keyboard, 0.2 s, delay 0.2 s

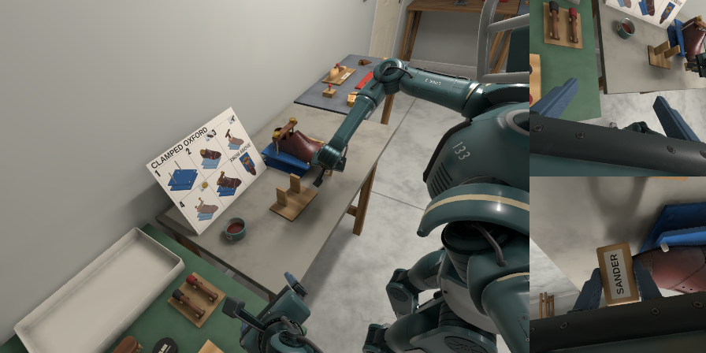R 178 699 820, 13 74 66, -94 -11 31, 43. L -43 557 252, -17 68 71, 75 -38 55, 110. Base. Camera 1634, -6 66 74, 100 9 0

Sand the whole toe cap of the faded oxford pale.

R> f1 w1 x10
